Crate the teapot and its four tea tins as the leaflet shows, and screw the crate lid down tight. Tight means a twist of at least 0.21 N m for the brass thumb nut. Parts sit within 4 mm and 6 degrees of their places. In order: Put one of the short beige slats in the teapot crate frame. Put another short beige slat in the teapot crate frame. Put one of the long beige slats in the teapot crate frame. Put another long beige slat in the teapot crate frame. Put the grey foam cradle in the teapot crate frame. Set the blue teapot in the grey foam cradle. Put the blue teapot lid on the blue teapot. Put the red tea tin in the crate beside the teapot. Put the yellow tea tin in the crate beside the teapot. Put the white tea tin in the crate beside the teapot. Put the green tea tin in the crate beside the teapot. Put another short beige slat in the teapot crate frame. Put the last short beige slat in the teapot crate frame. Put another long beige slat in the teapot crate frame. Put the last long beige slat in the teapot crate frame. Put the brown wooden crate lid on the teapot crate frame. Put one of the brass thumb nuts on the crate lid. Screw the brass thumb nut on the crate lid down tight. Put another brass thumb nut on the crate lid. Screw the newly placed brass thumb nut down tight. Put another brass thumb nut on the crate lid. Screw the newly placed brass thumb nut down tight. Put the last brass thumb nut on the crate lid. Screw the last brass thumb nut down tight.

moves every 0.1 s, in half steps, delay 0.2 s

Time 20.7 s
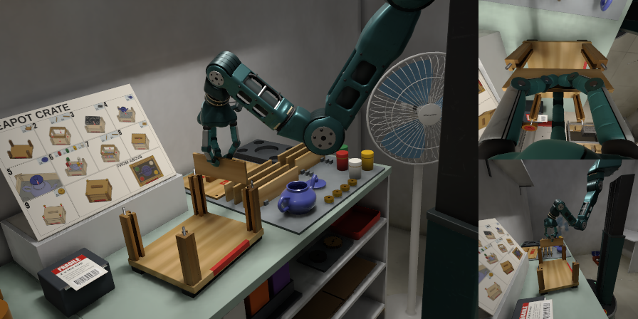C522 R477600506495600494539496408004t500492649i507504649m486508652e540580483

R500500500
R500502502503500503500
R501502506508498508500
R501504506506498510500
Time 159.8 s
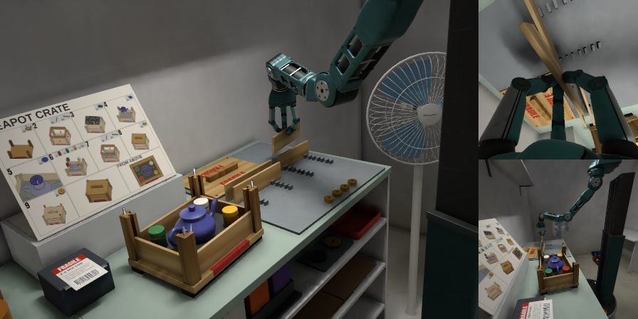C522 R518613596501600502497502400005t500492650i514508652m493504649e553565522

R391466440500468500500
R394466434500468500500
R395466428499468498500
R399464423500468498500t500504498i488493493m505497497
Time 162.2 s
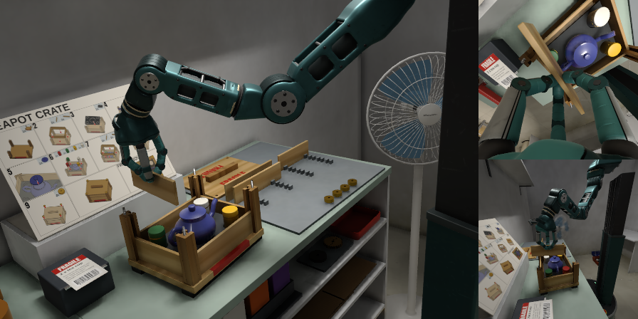C522 R439594468505600507598496479005t500492650i514508652m493504649e516555467

R503540468498492500500
R501530496
R500510502i488493494
hold
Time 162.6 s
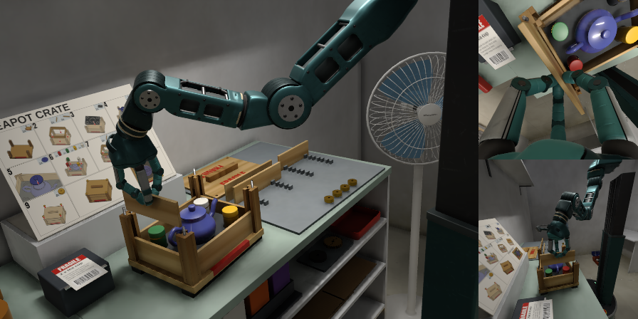C522 R440600457506600507599495488005t500492650i514508652m493504649e517556462

Rm504498498
R500500500500500498500t500504498
R500500500497500493500
R500500502494500488500
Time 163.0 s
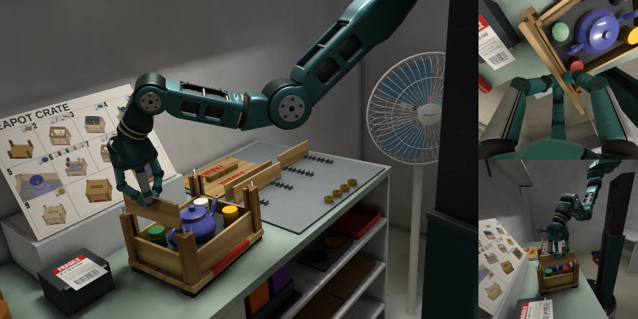C522 R440600458506600507599495488005t500492650i514508652m493504649e517556463

R500504502496500491500
R500508500499500496500t500503498i489494494m503498498
R500508500500502498500
R501506502500504500500
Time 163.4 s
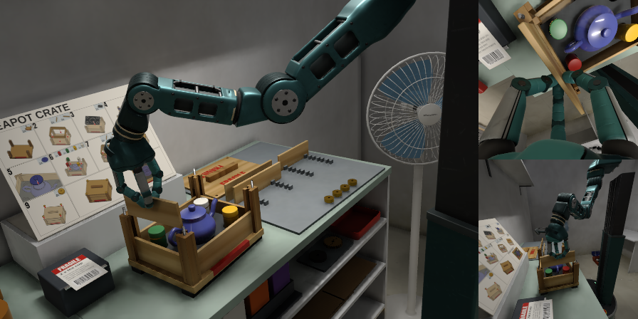C522 R440602458512599505599489488005t500492650i514508652m493504649e515553463

R500506502501502502500t500504498i488493493m504497497
R498506501503498505500t500506497i486492492m506496496
R498506501503498505500i485492492m507496496
R500504500503500505500t500506497
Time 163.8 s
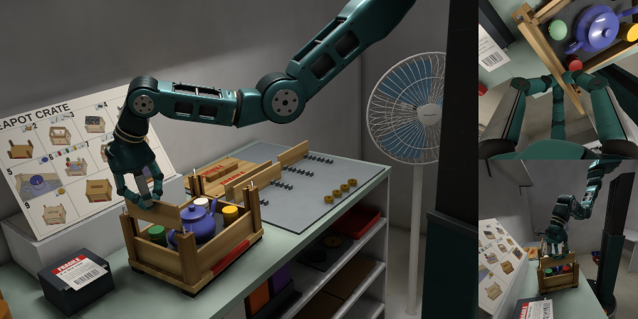C522 R439603458511599506599490487005t500492650i514508652m493504649e515554463

R502502500503500503500
R502502500503498503500
R502504500
R500506498501500502500
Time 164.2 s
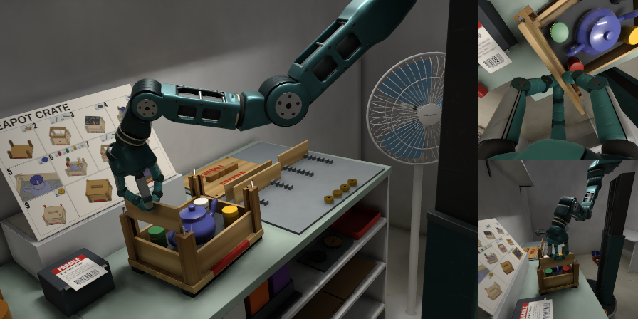C522 R439603458508599508599493487005t500492650i514508652m493504649e516555463

R500504498
R502504499t500505498i487492493m506497497
hold
hold
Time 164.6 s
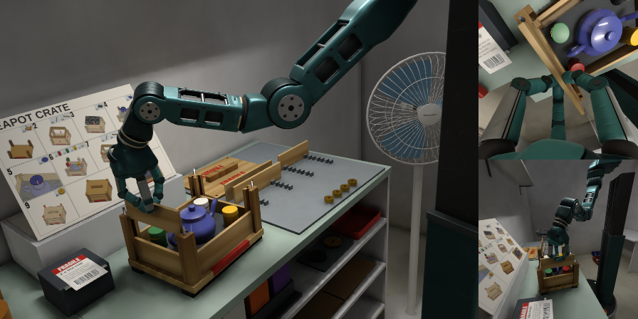C522 R440605458507599508599494487005t500492650i514508652m493504649e517556462

Rt500504498i488493494m504498498
Rt500502498i490494494m503498498
R500504500t500501499i491495495m501499499
R500526500i492495496m501500499
R500550500t500503499i490494495m503498499
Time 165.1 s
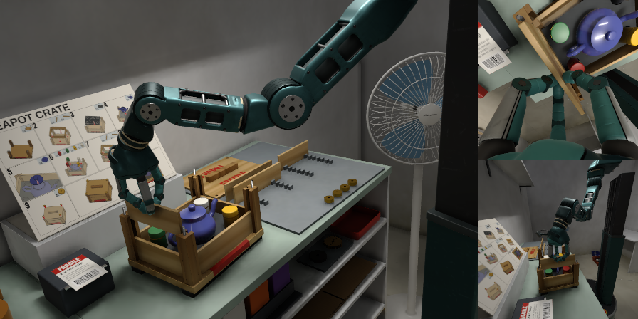C522 R440605458507599508599494487005t500492650i514508652m493504649e517556462

R500562500t500506497i486492492m507496496
R500556500500500502500i485491492
R500534500i486492492
Rt500504498i487493493m505497497
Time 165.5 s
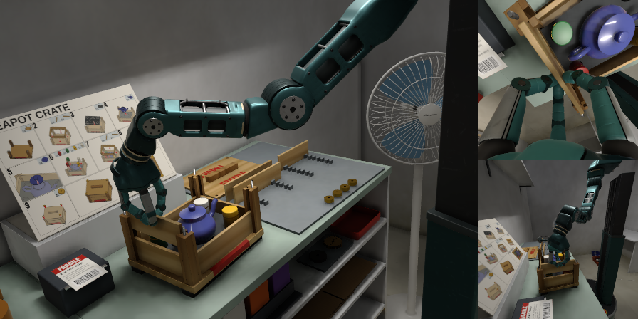C522 R439616458507599508599494487005t500492650i514508652m493504649e518557462

Ri488493494m504498497
R502500500
Rt500503498i489493494m504498498
Rt500499500i492496496m500500499
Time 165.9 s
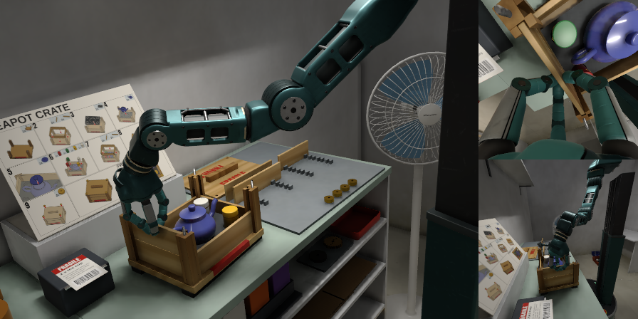C522 R440618458507599508599495487005t500492650i514508652m493504649e518557462

Rt500493501i499499498m494503502
Rt500488502i504502500m490506503
Rt500488502i504503500m490506503
Ri504503501m492504503
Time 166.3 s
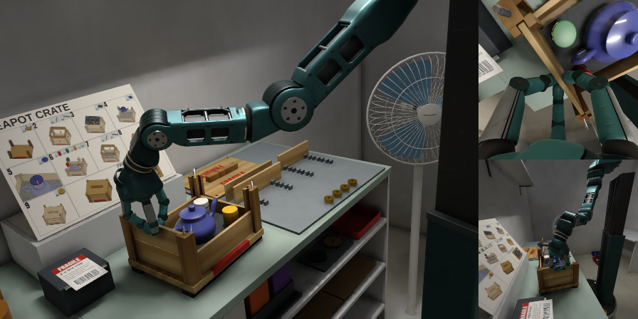C522 R440618458507599508599495487014t500486651i515508652m488507650e518557462

R500498500t500498501i502501501m497502502
R500488500m499500500
R500478500m501500500
R500472500
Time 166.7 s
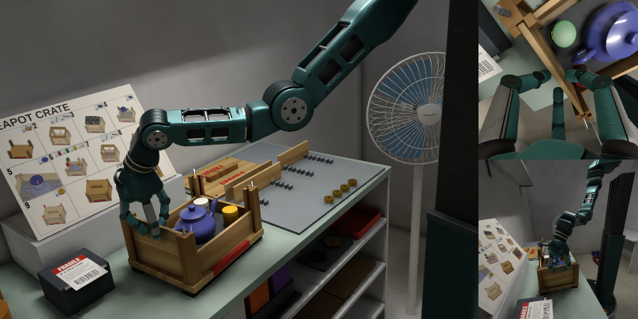C522 R440617458507599508599495487026t500479653i518511653m481511653e518557462

R500470500
R500480500
hold
R500500500
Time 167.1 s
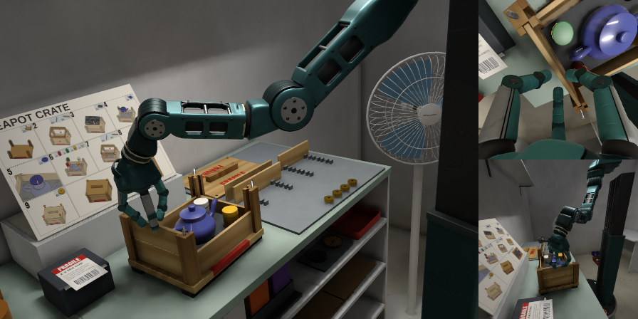C522 R440612458506599508599495487025t500479653i518511653m482510653e518557462

hold
R500496502500502500500
R500476508500506500500
R499458514500510502500
R497468512
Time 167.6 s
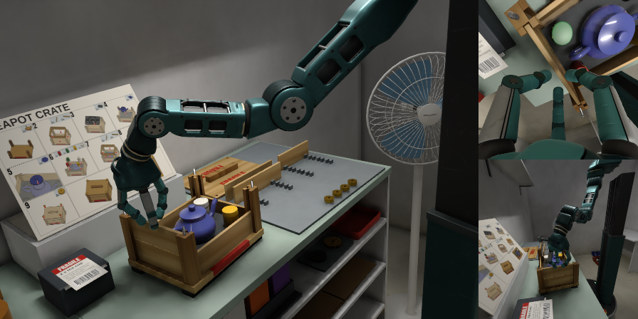C522 R439610458507599508599495485025t500479653i518511653m482510653e518557463

hold
R502500500
hold
hold
R496492551501534502500
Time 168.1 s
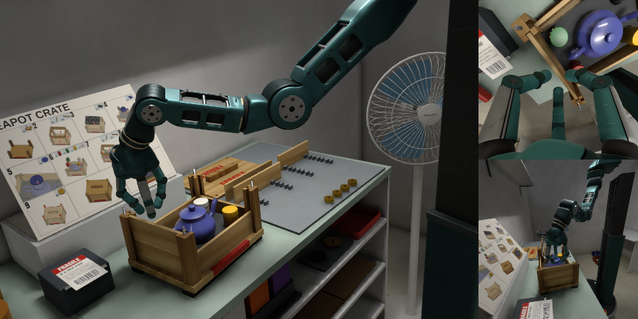C522 R439606460506600508598495482025t500479653i518511653m482510653e518557463

R493486599503566505500
R496486624504582507500
R504488622504582507500
R516490619505582505500
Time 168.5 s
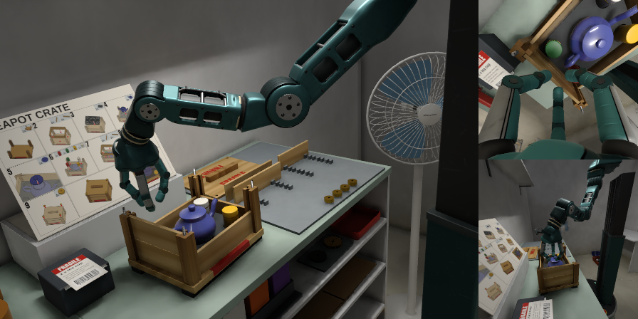C522 R439604476506600507585499447025t500479653i518511653m482510653e515555468

R524490610505582505500
R531490604507582506500
R539490599507582506500
R542490592505582505500
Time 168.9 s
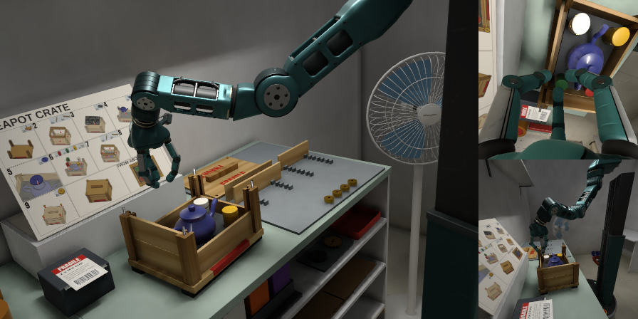C522 R442602497506600506547503412025t500479653i518511653m482510653e513552477

R548492587503582505500
R551494580503582505500
R553496574505582505500
R545498572506580510500
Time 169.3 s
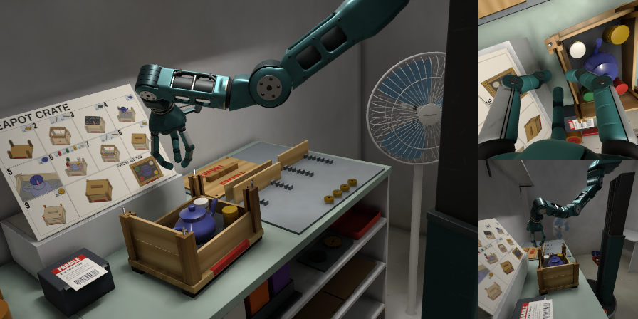C522 R451600516505600506488506401025t500479653i518511653m482510653e512549486

R536504574505578515500
R521510577505576524500
R508516580505574530500
R501522574504576534500
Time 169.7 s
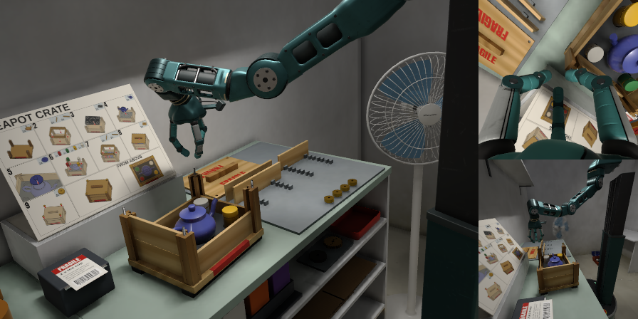C522 R460601532499600508435505424025t500479653i518511653m482510653e513546496

R502524564500576535500
R504520552496576534500
R506518545495576532500
R509518539491576529500
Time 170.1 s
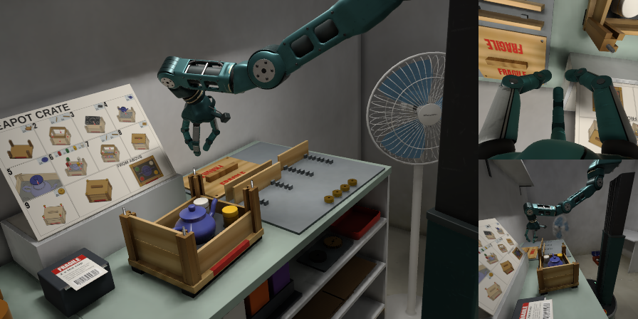C522 R460606548479596516404483476025t500479653i518511653m482510653e515544506

R512516536488578526500
R516516528485578521500
R519514525484578517500
R526512520482578514500
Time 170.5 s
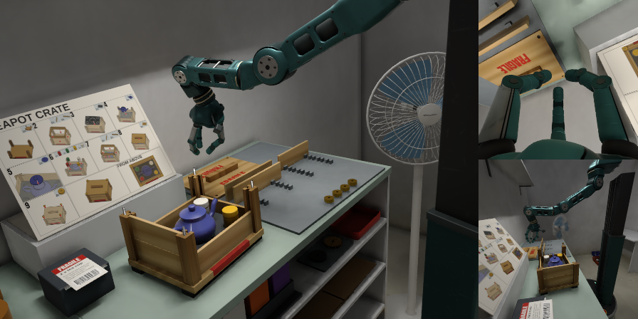C522 R462609554472593522409467525025t500479653i518511653m482510653e519544513

R531512517479580510500
R538512515476578505500
R542508516475578502500
R548510513474578498500
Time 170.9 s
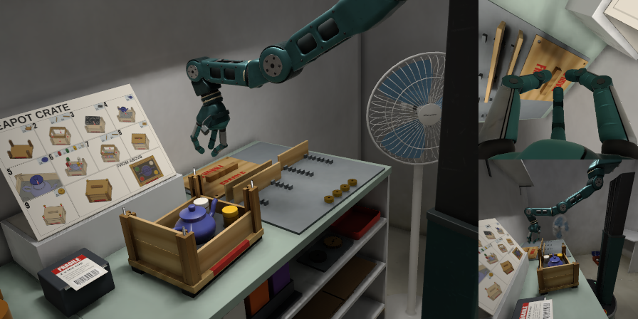C522 R468612558478594524441467574025t500479653i518511653m482510653e523544519

R555508511473578494500
R563506511472576489500
R567508513474576488500
R560510524479578491500
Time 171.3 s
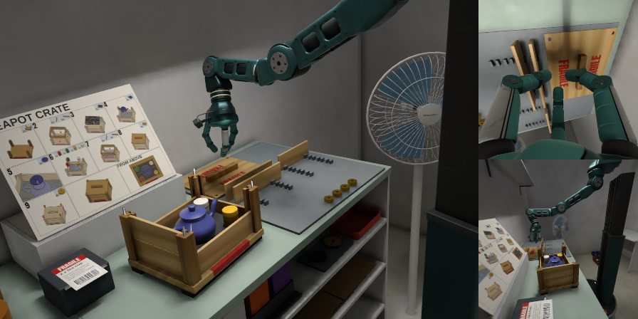C522 R479613561492599515491485598025t500479653i518511653m482510653e530546525

R549512538487580495500
R539514554494580499500
R535516563498582501500
R537516570501582504500
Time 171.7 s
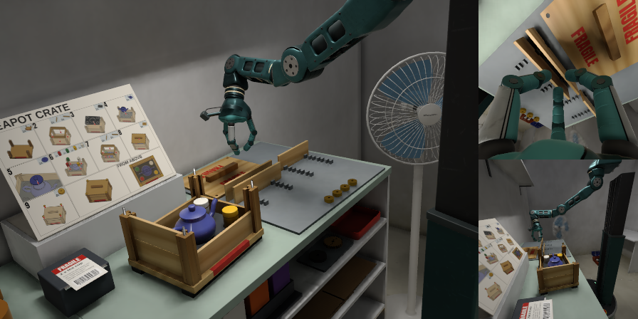C522 R490616567502600503546497589025t500479653i518511653m482510653e539550530

R543516572501582502500
R551516571501582502500
R557514573501582502500
R566516571501582502500
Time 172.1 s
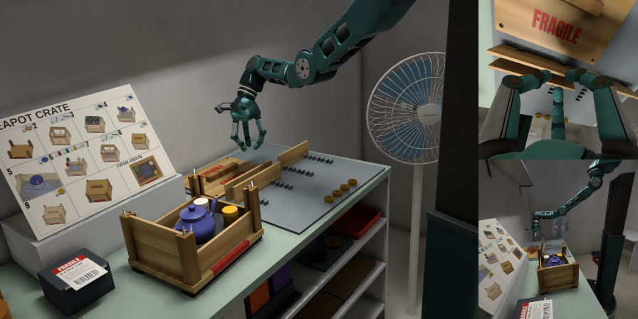C522 R499619581502600501588498547025t500479653i518511653m482510653e548553533

R572516570502582500500
R581518566502582500500
R588516562502582500500
R596518555502580500500
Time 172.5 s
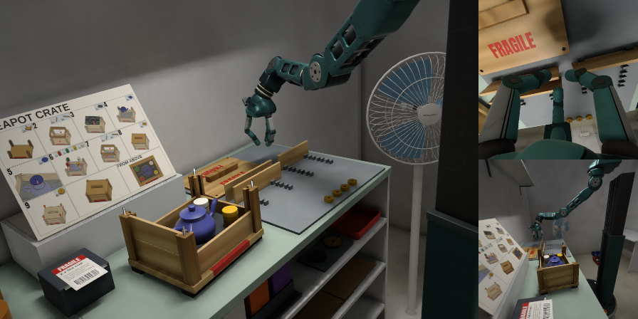C522 R513622596501600500599499488025t500479653i518511653m482510653e557557534

R593520548502574500500
R568528532500554500500
R537532517500530500500
R513522505
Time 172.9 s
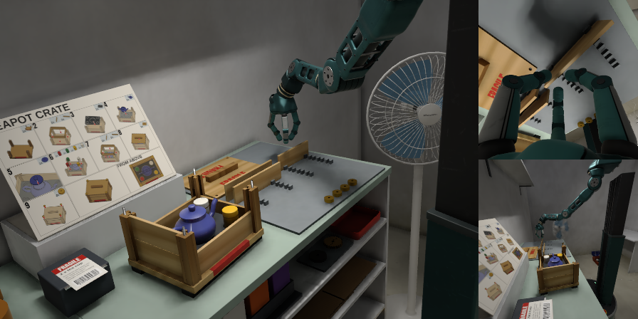C522 R532626607500600500578500437025t500479653i518511653m482510653e565560533

R502508500502502499500
hold
hold
R500518498
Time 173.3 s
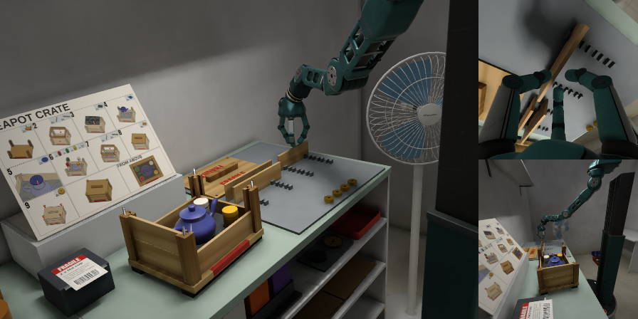C522 R535630609500600500572500431025t500479653i518511653m482510653e565560533

R500538498
R500544500498500500500
R500538500
R500524500
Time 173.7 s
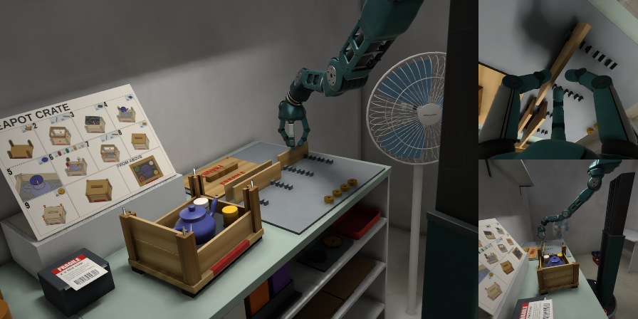C522 R535635608500600500572500431025t500479653i518511653m482510653e565558536

hold
hold
hold
Rt500504500i497498500m503498500
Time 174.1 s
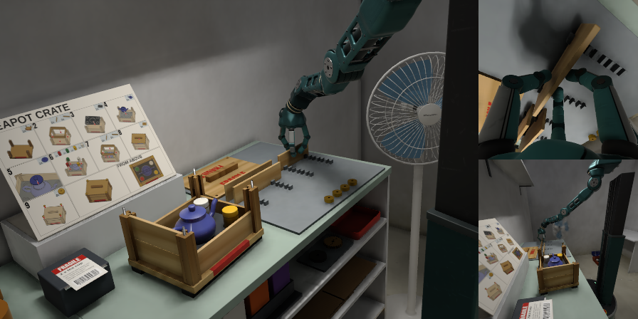C522 R535639608500600500572500431025t500479653i518511653m482510653e564555538

Rt500506500i495497500m505497500
Rt500506500i495497500
Rt500503499i495497498m504498498
Rt500512494i485491491m515491491
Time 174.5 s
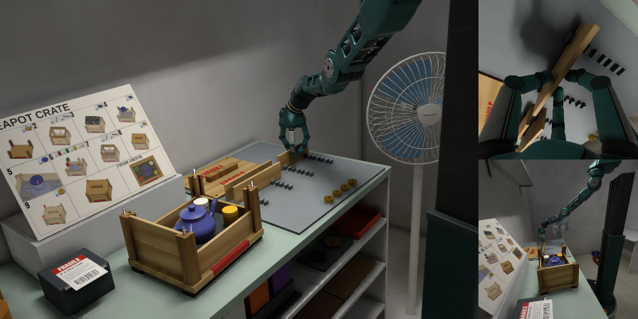C522 R535639608500600500572500431018t500483653i515509653m485509653e564555538

Rt500515492i482489488m518489489
Rt500517491i482490489m518490489
Rt500520489
R500496500t500519490i487492492m513492492
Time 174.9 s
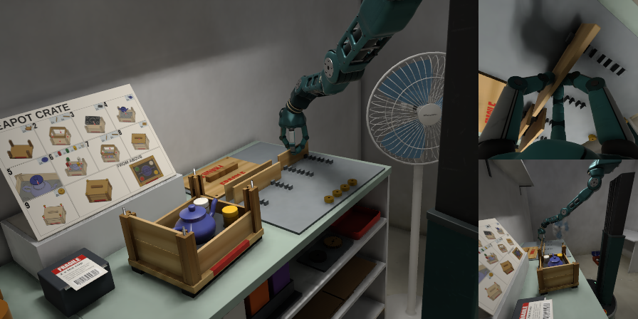C522 R535639608500600500572500431005t500485652i507504649m493504649e564555538

R500480500t500518490i488492492m512492492
R497456497500498500500t500518491i490492493m510492493
R484428488500492500500t500516491i487493491m513493491
R467410476500486500500t500515492i488493492m512493492
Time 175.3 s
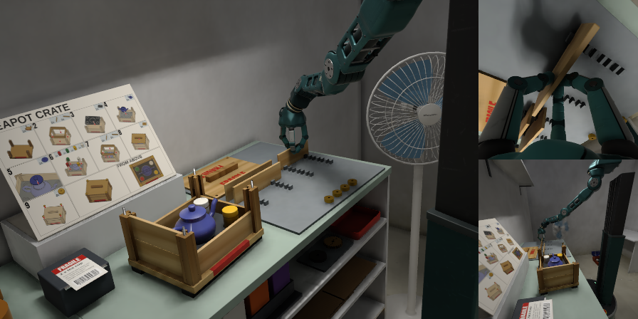C522 R535637608500600500573500431004t500485652i507504649m493504649e565558535

R442416458498476500500i489494493m511494493
R421434441498464501500t500515493
R410456426498458501500
R410466420498456501500m510494493
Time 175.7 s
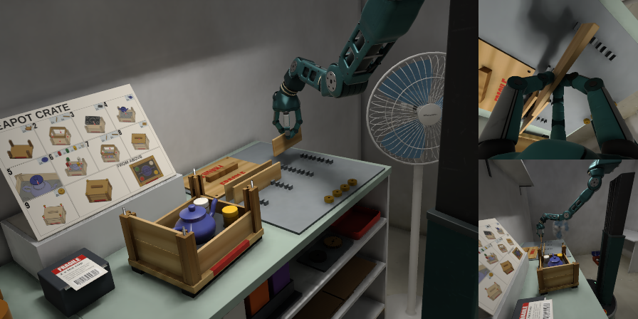C522 R527620602500600500581500442004t500485652i507504649m493504649e562564528

R413470414496454501500
R419470414497454503500t500514493i491495494m509495494
R425472409497456503500
R430472406497456503500t500513494
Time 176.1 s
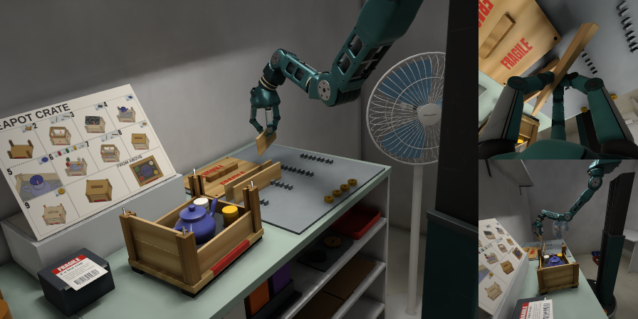C522 R508612585499600499596500470004t500484653i507504649m493504649e555567522

R434472405497454503500m508495495
R440472404497454503500
R447474401498456501500
R451472400498456501500i492495495
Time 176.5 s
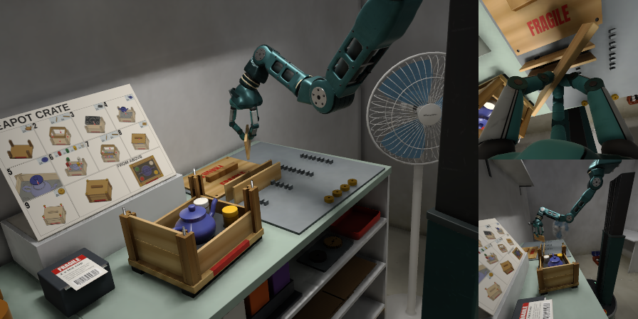C522 R494606565498600497600502503004t500484653i507504649m493504649e550569515

R458472400497456503500
R464474399497456503500
R468476400497456503500
R472474399499456504500
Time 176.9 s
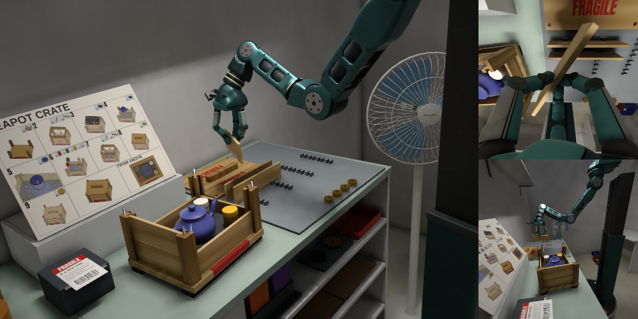C522 R484601544497600496594504535004t500484653i507504649m493504649e545570509

R478474400499454504500
R484478402499456504500
R490488403497456503500
R496502411497460503500t500512494i493496496m507496496
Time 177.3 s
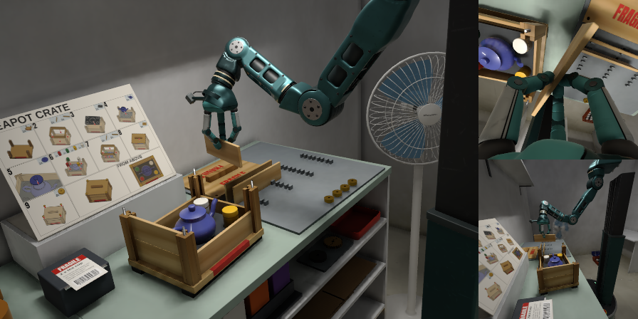C522 R478595522496600495577506563004t500484653i507504649m493504649e541571502

R499524442498474501500
R499538477500488502500
R501530496
hold
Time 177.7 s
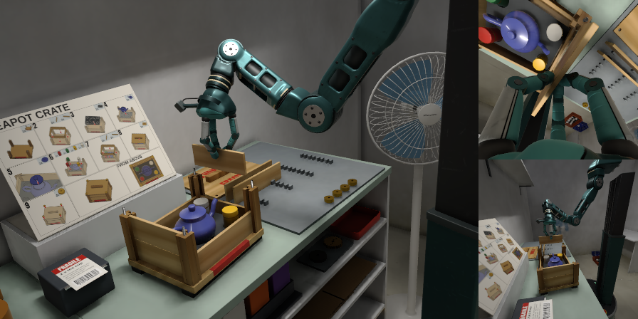C522 R477599507495600494560508580004t500484653i507504649m493504649e542573496

R500502502
hold
R500500500499502498500
R500502502496502493500
